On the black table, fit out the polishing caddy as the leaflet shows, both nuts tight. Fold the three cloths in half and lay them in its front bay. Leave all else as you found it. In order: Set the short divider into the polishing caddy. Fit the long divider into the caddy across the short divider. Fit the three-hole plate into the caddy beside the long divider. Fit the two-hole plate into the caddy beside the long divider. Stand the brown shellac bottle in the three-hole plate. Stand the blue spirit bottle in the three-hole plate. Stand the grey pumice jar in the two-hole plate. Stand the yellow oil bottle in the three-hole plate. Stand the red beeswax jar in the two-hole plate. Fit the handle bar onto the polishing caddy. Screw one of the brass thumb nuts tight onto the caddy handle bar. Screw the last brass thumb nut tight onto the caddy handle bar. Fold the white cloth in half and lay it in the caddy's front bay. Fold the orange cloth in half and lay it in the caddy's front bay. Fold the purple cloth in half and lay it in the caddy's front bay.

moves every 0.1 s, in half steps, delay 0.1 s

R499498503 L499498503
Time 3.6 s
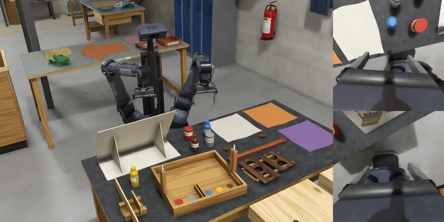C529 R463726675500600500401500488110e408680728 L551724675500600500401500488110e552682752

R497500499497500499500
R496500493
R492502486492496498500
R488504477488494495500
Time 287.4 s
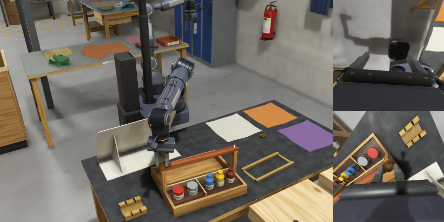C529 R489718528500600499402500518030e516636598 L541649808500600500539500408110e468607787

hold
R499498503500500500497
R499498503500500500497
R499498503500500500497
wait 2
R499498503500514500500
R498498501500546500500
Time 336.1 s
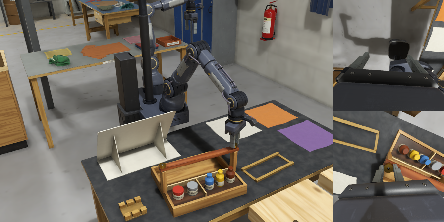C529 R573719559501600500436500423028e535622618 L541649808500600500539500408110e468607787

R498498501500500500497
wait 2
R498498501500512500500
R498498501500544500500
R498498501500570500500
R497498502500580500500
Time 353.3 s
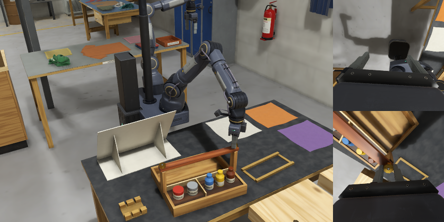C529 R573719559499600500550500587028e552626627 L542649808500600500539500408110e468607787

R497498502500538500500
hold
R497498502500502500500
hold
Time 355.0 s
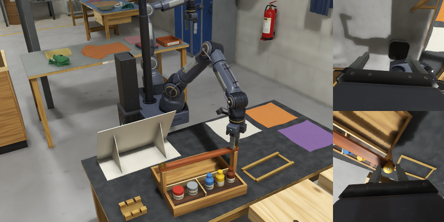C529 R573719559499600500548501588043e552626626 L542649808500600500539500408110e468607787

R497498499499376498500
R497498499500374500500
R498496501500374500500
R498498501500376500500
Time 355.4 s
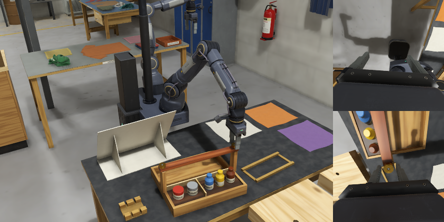C529 R573719559500600499463501593043e547624624 L541649808500600500539500408110e468607787

R498498501500378500500
R497498499500378500500
R496498500499376498500
R497498502499376498500
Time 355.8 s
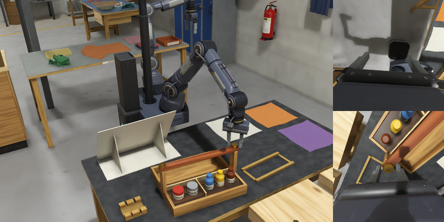C529 R573719559501600500402501518043e542623622 L542649808500600500539500408110e468607787

R497498502500376500500
R498498501498378501500
R498498501498396501500
R499498503500440500500
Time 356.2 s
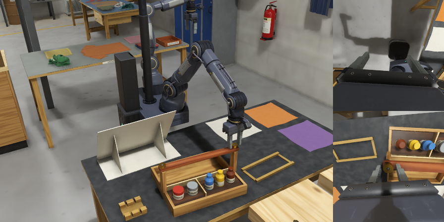C529 R573719559501600500424501435043e540623620 L541649808500600500539500408110e468607787

R499498503500480500500
hold
R496498500
hold
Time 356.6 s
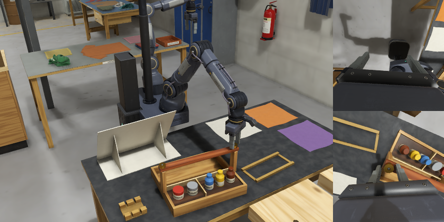C529 R573719559501600500436501423043e539623620 L541649808500600500539500408110e468607787

hold
hold
R498498501500500500497
hold
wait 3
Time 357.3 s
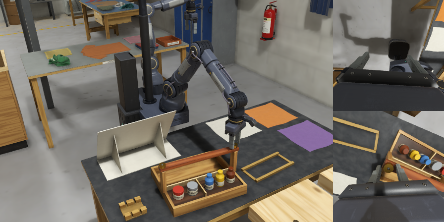C529 R573719559501600500436500423039e539623620 L541649808500600500539500408110e468607787

R498498501500500500497
hold
R498498501500500500497
hold
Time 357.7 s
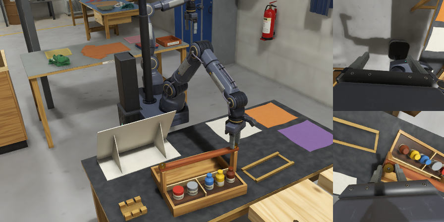C529 R573719559501600500436500423033e539623620 L541649808500600500539500408110e468607787

R496498500500500500497
hold
R497498499501500497497
R498498501
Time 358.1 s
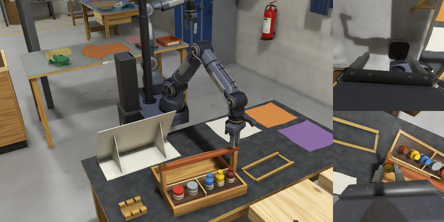C529 R573719559501600500436501423028e539623620 L541649808500600500539500408110e468607787

R498498501500500500497
hold
R498498501500500500497
R498498501500500500497
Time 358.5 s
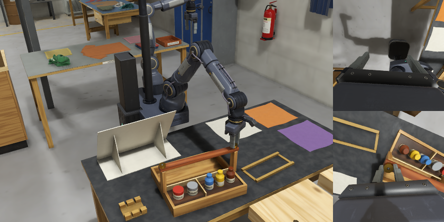C529 R573719559501600500436501423028e539623620 L541649808500600500539500408110e468607787

R498498501500500500497
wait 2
R498498501500512500497
R498498501500544500500
R498498501500570500500
R498498501500582500500
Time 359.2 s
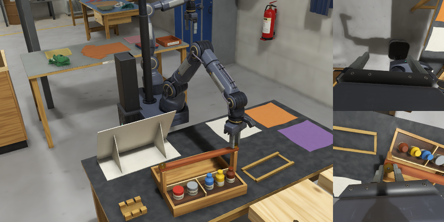C529 R573719559501600500417501444028e540623620 L541649808500600500539500408110e468607787

R498498501500582500500
R498498501500582500500
R498498501500584500500
R498498501500582500500
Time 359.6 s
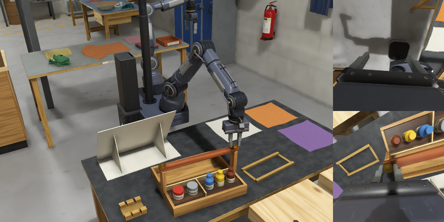C529 R573719559501600500400501492028e542623621 L541649808500600500539500408110e468607787

R498498501500582500500
R498498501500584500500
R498498501500584500500
R498498501500582500500
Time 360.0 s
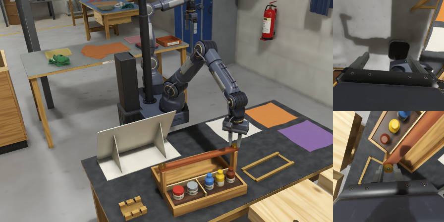C529 R573719559500600499417501556028e545623623 L541649808500600500539500408110e468607787

R498498501499584498500
R498498501499582498500
R498498501500582500500
R498498501502582499500
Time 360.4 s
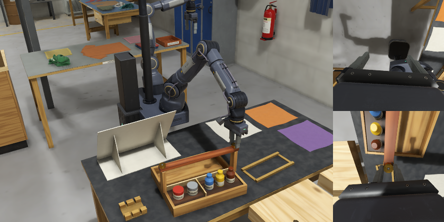C529 R573719559500600499463501593028e548624625 L541649808500600500539500408110e468607787

R498498501502582499500
R498498501500582500500
R498500501500582500500
R497500502500582500500
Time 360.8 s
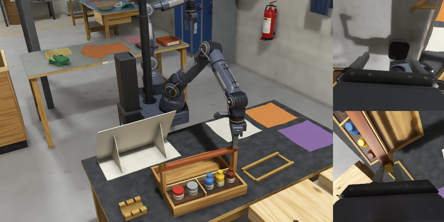C529 R573719559499600500515500599028e551625626 L541649808500600500539500408110e468607787

R497500502500582500500
R497500502500570500500
R497498502500540500500
hold
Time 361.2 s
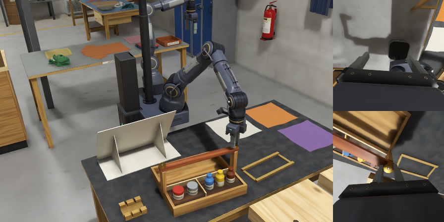C529 R573719559499600500564501577028e555627628 L542649808500600500539500408110e468607787

hold
R498498501500500500515
hold
hold
hold
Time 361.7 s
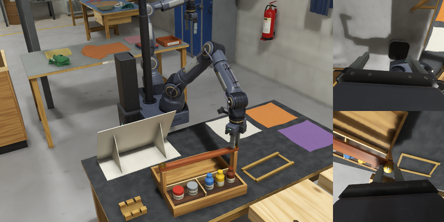C529 R573719559499600500565501576033e555627628 L541649808500600500539500408110e468607787

R496498500
hold
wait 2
R498498501500482500500
R497498499500436500500
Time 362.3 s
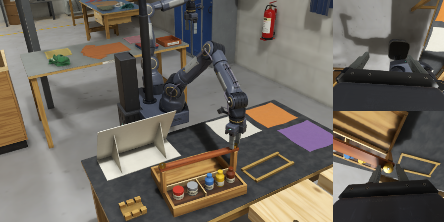C529 R573719559499600500564501577043e554627628 L542649808500600500539500408110e468607787

R497498499500396500500
R497498499499378498500
R498498501499378498500
R496498500500376500500
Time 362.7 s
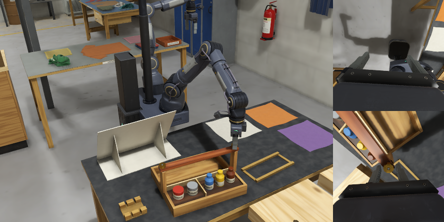C529 R573719559500600499507501600043e551625626 L542649808500600500539500408110e468607787

R497498502500376500500
R498496501500376500500
R498498501500376500500
R497498499500376500500
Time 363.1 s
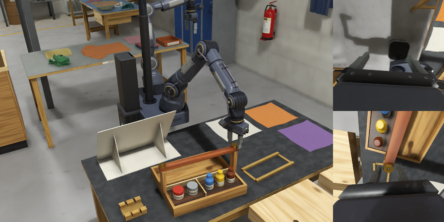C529 R573719559500600499419501559043e545623623 L541649808500600500539500408110e468607787

R497498499499376498500
R498498501499374498500
R499498503500376500500
R497498502498376501500
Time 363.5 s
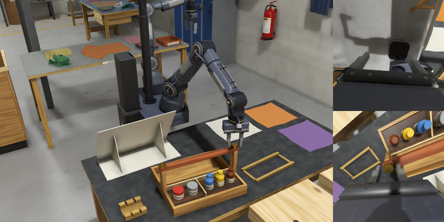C529 R573719559502600500401502484043e542623622 L541649808500600500539500408110e468607787

R497498502498396501500
R497498502500442500500
R498498501
hold
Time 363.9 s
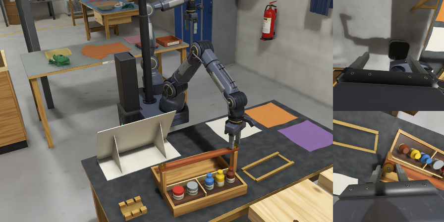C529 R573719559501600500435501424043e540623620 L541649808500600500539500408110e468607787

hold
hold
R498498501500500500497
hold
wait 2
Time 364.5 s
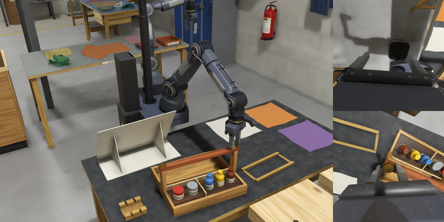C529 R573719559501600500435501424043e540623620 L541649808500600500539500408110e468607787

R498498501500500500497
hold
R496498500500500500497
hold
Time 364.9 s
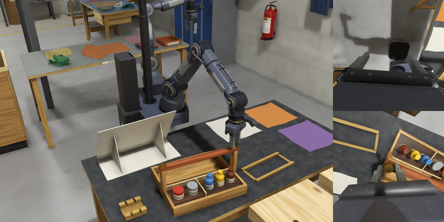C529 R573719559501600500435501424037e540623620 L541649808500600500539500408110e468607787

R497498499499500498497
R498498501
R498498501500500500497
hold
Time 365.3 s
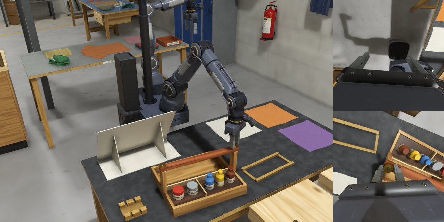C529 R573719559502600500435501424031e540623620 L541649808500600500539500408110e468607787

R498498501500500500497
hold
R498498501500500500497
R498498501500500500497
hold
R498498501500500500497
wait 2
R498498501499512498500
R498498501499542498500
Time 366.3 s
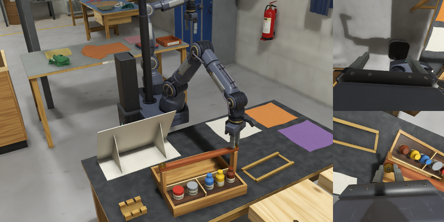C529 R573719559501600500435501424028e540623620 L541649808500600500539500408110e468607787

R498498501500570500500
R498498501500582500500
R498498501502584499500
R498498501502580499500
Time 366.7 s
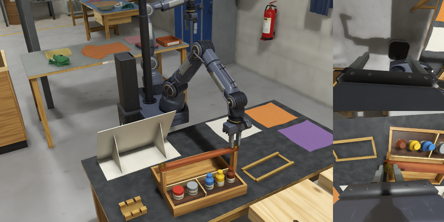C529 R573719559501600499407501464028e542623622 L541649808500600500539500408110e468607787

R498498501500582500500
R498498501500582500500
R498498501500582500500
R497498502500584500500
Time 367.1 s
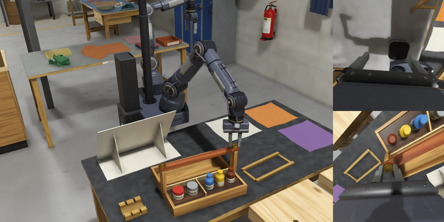C529 R573719559501600499403501523028e545623623 L541649808500600500539500408110e468607787

R497498502500582500500
R497498502500582500500
R497498502499582498500
R498498501499582498500
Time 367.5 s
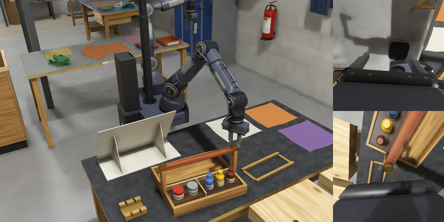C529 R573719559500600499427501569028e547624624 L542649808500600500539500408110e468607787

R498498501500582500500
R498498501500584500500
R498498501502582499500
R498498501502582499500
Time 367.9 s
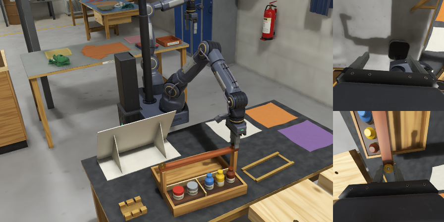C529 R573719559499600499478501598028e550625626 L541649808500600500539500408110e468607787

R497498502500582500500
R497500502500582500500
R497500502500582500500
R497500502500568500500
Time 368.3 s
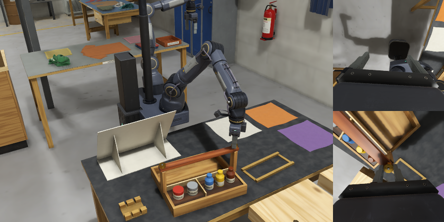C529 R573719559499600500537500593028e554626627 L542649808500600500539500408110e468607787

R498498501500540500500
hold
hold
R498498501500500500515
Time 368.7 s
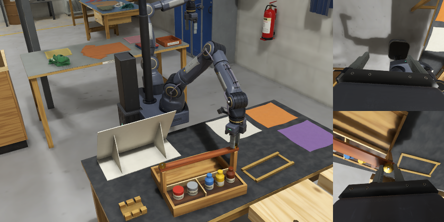C529 R573719559499600500565501576028e556627628 L542649808500600500539500408110e468607787

hold
hold
hold
hold
R496498500
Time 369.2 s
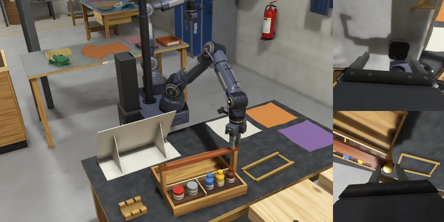C529 R573719559499600500565500576043e556627628 L542649808500600500539500408110e468607787

hold
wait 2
R498498501500482500500
R497498499500436500500
R497498499500396500500
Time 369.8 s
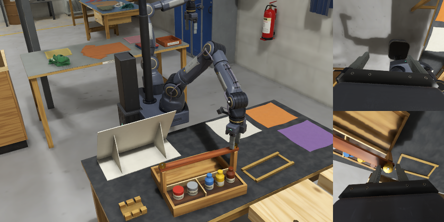C529 R573719559499600500557501582043e555627628 L542649808500600500539500408110e468607787

R496498500499378498500
R497498502499376498500
R497498499500374500500
R497498499500378500500
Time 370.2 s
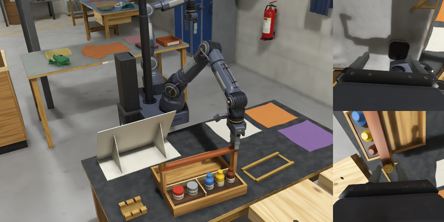C529 R572719559500600499463501593043e549625625 L541649808500600500539500408110e468607787

R498498501500378500500
R498498501500376500500
R498498501500378500500
R498498501500376500500
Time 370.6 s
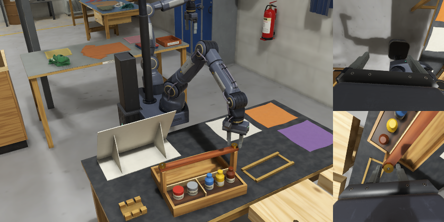C529 R573719559501600499408501539043e546624624 L541649808500600500539500408110e468607787

R497498502499378498500
R497498502499378498500
R498498501500374500500
R498498501498396501500
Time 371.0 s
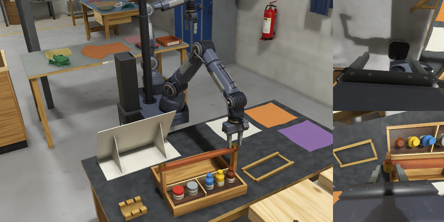C529 R573719559502600500412501453043e542623621 L541649808500600500539500408110e468607787

R498498501498442501500
R498498501500482500500
hold
hold
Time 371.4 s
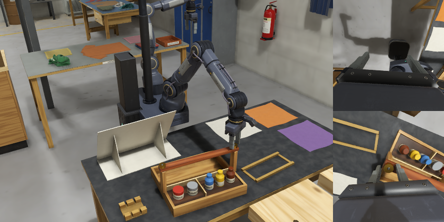C529 R573719559501600500435501424043e541623620 L541649808500600500539500408110e468607787

hold
R497498502500500500497
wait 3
R497498499500500500497
R497498499500500500497
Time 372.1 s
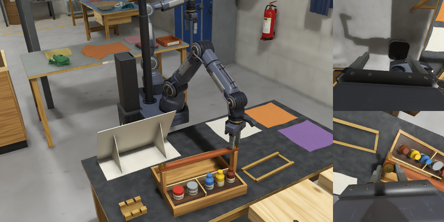C529 R573719559501600500435501424039e541623620 L541649808500600500539500408110e468607787

R498498501500500500497
R497498502500500500497
R497498502500500500497
R497498499499500498497
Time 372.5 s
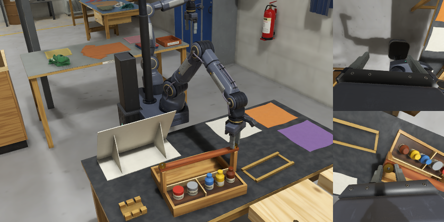C529 R573719559501600500435501424034e541623620 L541649808500600500539500408110e468607787

R498498501499500498497
R498498501500500500497
R498498501500500500497
R498498501500500500497
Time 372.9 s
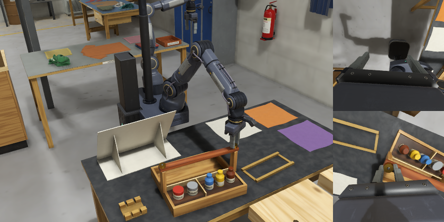C529 R573719559501600500435501424028e540623620 L541649808500600500539500408110e468607787

hold
R498498501500500500497
R498498501500500500497
hold
R498498501500500500497
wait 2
R498498501500512500500
R498498501500544500500
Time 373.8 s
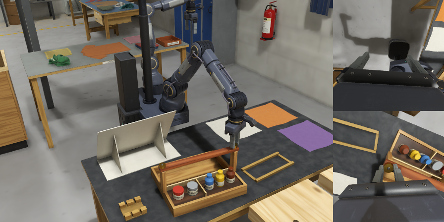C529 R573719559501600500433501426028e541623621 L541649808500600500539500408110e468607787

R498498501500570500500
R498498501500580500500
R498498501500582500500
R498498501501582497500
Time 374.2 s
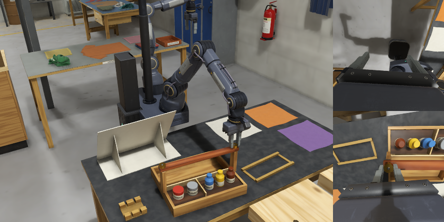C529 R573719559501600500406501465028e542623622 L541649808500600500539500408110e468607787

R498498501499582498500
R498498501500584500500
R498498501500584500500
R498498501502580499500
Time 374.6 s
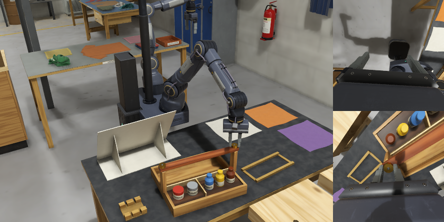C529 R573719559501600499405501531028e545623623 L541649808500600500539500408110e468607787

R497498499502580499500
R497498499500582500500
R497498499500582500500
R498498501500582500500
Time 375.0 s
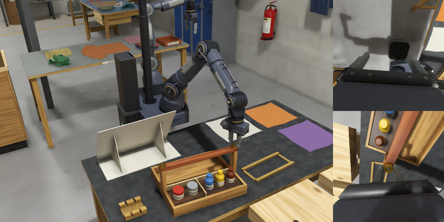C529 R573719559500600499439501579028e548624625 L541649808500600500539500408110e468607787

R498498501500582500500
R498498501500584500500
R498498501500582500500
R497498502500582500500
